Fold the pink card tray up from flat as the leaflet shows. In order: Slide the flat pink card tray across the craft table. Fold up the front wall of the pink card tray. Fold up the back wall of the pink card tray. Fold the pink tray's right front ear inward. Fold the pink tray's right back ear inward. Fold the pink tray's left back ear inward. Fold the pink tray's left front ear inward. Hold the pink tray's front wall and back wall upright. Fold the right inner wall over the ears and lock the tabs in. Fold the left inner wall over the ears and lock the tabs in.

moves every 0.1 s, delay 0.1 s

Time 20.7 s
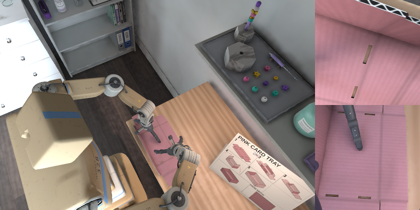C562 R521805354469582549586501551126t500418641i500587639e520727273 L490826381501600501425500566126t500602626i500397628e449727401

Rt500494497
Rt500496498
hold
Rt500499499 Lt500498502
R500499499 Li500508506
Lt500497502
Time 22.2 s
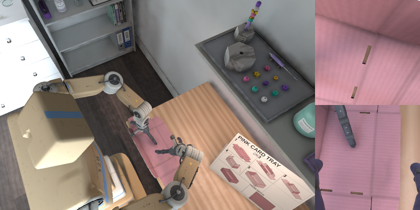C562 R521804353462581544583509555125t500427646i500569647e518724280 L482825375501600500424501565126t500602626i500398629e446729406

R499496496498497504500t500505500i500489500 L472507485
R499495497498497504500t500509500i500489500 L476506487500499501500e498506500
R499495497497497504500t500510500i500489500 L484507492503499497500
R499495496497497503500t500509500i500491500 L490507496506500491500
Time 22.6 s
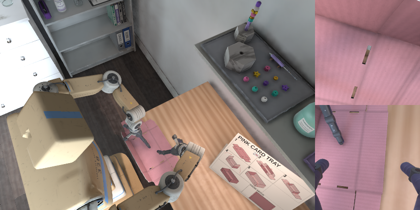C562 R522802351454580539579517559098t500439646i500553647e513722290 L473825371503600502422501563126t500602626i500398629e445730408

R500494497498497503500t500507500i500496500 L492507497508501486500
R497498497498497503500t500507500i500497500 L493507498509500484500
R495510498499498502500t500507500 L494507498509500484500
R492523498t500502500i500489499 L495507499508500486500
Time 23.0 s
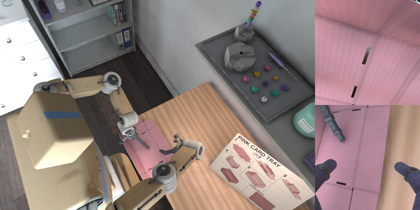C562 R522802351450579535576521562085t500447646i500549647e509724294 L473825371522597514424509564126t500602626i500398629e444733406

R488526496t500501500i500499500 L495507499505500491500
R484524493t500502500i500497500
R481518490i500505500e500509495 Li500507505
R480510489e503506492 L496508500498500501500
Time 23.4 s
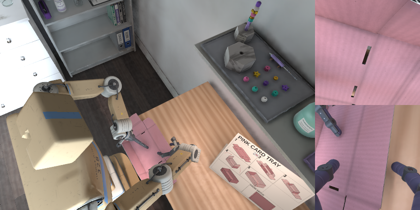C562 R516814348450579535576521562078t500451646i500545647e507730293 L473825371532593520425513565126t500602626i500398628e445734404

R484504491500501499500e505504491 L496508500494500508500
R489500494e506504490 L496508500490499516500
R490500496500501499500e510506482 L497507500487499521500
R491497497501502498500i500498500e513511472 L497507500486500522500i500509506
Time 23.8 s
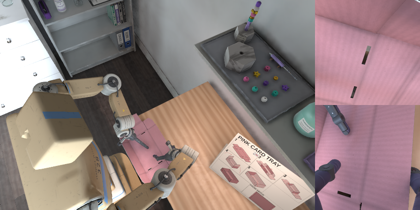C562 R511816346451580536577520560085t500451646i500553646e511732287 L473825370514599508424506564126t500601626i500396627e444731408

R491492497502502496500i500495501e513515464 L497508500489499519500t500498502
R491488497504503495500i500493501e511517459 L496508499493499516500i500510507
R489486495505505494500i500492501 L496508499498499512500
R486486494505505493500i500492501 L495508499501499509500
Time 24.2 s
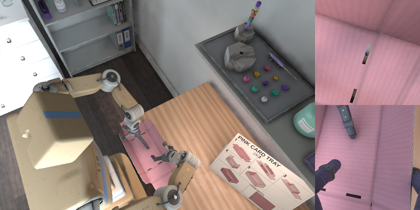C562 R509813345458581541581513558083t500452646i500551646e515740269 L472825370497600493423502564126t500602626i500397628e444730409

R483490492504505493500 L495508499502499506500
R481494492505506493500i500493500
R480498492505505494500i500491500
R480500491504504496500i500489500
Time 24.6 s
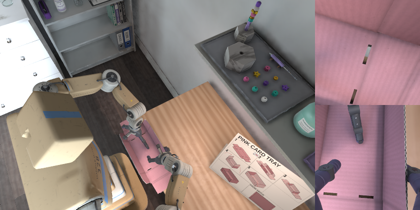C562 R503811342470582548586501551085t500451646i500552647e514747255 L472825370495600491423502564126t500602626i500397628e443730409

R482502492503503497500 Li500510507
R484502493i500487499
R487502494
R490501496500500500500i500486499
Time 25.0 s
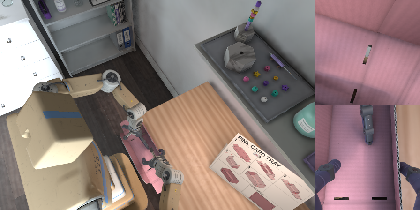C562 R498812340476582552588496548084t500452646i500552647e511750249 L472826370495600492423501564126t500602626i500397628e444730409

Ri500485499
hold
R495499499i500485499
hold
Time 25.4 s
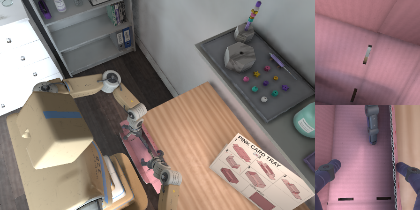C562 R497812339476582552588495548082t500451646i500550646e511750249 L473826370494600492423501564126t500602626i500398628e444730408

hold
Ri500486500
hold
hold
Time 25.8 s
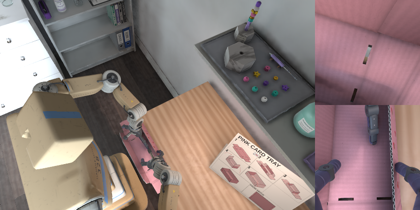C562 R497812339476582552588495548080t500451646i500548646e511751249 L473826370494600492423501564126t500602626i500398628e444730408

Lt500497503
hold
Rt500498500i500491500 Lt500496503
R500491493503502498500t500486500i500505502
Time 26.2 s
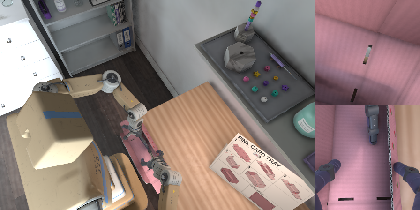C562 R497812339476582552588495548079t500451646i500547647e511751249 L473826370494600492423501564126t500602626i500398628e444730408

R506480484506506493500t500475500i500521503
R510476475508509491500t500469493i500537493
R510477470509510490500t500467484i500548478
R509481467509510490500t500472481i500537477
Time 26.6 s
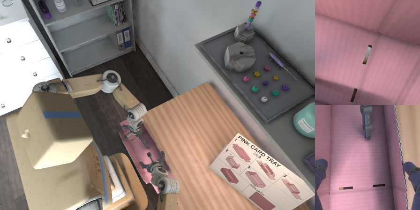C562 R501805331490579560591482538126t500421643i500576645e509749232 L472825370494600492423501564126t500602626i500398628e444730408

R507485464509509491500t500484487i500519486
R505489463509509491500t500493494i500504496
R504494464509510490500 Lt500496503
R504498466508510489500t500498498
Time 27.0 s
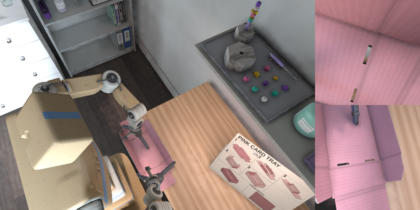C562 R504799316511571570591465522126t500399628i500603628e499745208 L473826370494600492423501564126t500602626i500398628e444730408

R503502469508510489500
R504512478506509491500
R505524490504506494500
R510522503502503497500
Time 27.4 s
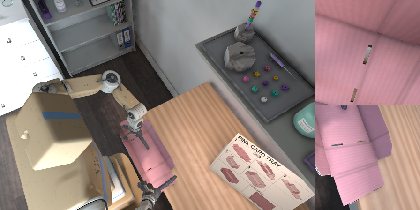C562 R507802305529562573587451507126t500398626i500602629e487745198 L472825370494600492423501564126t500602626i500398628e444730408

R516510512
R519498518499499501500
R519491520498498503500e524499517
R517489524498497504500
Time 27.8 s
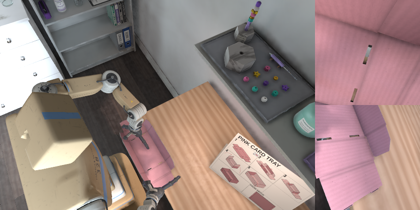C562 R514806310529562573587451507126t500398626i500602629e492748204 L473826370494600492423501564126t500602626i500398628e444730408

R515492529497496505500t500501500
R509494532497496504500
R500496532498498503500
R489499529t500501500
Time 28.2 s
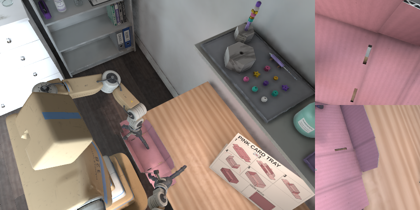C562 R519803324521566572589457513126t500399626i500602629e500751217 L473826370494600492423501564126t500602626i500398628e444730408

R479502526
R473508520500500500500
R471514514
R478513507t500498499 Li500509507
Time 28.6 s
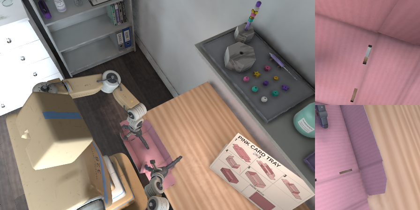C562 R511806333521566572589457514126t500400627i500602629e496759224 L472826370494600492423501564126t500602626i500398628e444730408

R488506502
R506494496t500498499
R522483490t500498499 Lt500496503
R528481481
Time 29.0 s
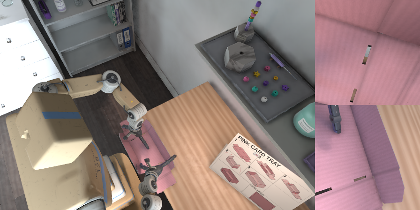C562 R510806333521566572589457513126t500399626i500602629e497758223 L472826370494600492423500564126t500601626i500397628e444730408

R525487473 Li500511508
R532490481t500501500e514478487
R544490499t500501500e520484507
R558489516499499501500e526488527
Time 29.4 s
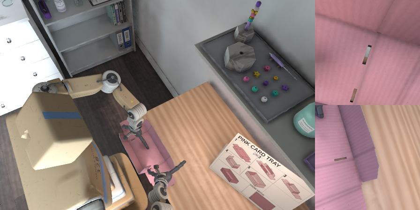C562 R524801324521566572589457513126t500399626i500602629e503749219 L472826370494600493423500564126t500601626i500397628e444730408

R567490525498498502500e530488542 Li500511508
R564497527498497503500
R555508526498497504500
R541517522497497503500
